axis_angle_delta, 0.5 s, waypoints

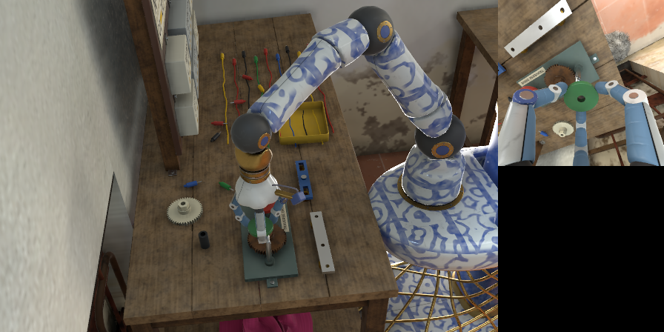R 512 133 141, 0 0 -100, 92 40 0, 48, tips 0 -31 146, 28 16 146, -28 16 146. Base. Camera 605 931 1037, -8 -74 -67, -98 18 -8

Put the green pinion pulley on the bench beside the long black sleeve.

position: 10.6 -1.1 -4.8; rotation: 0.58 0.81 -0.04 0.7; gripper: 3.3; thumb: 0.0 1.1 -0.4; index: -1.4 -0.7 -0.5; middle: 1.4 -0.8 -0.5
base: 0.0 0.0 0.0
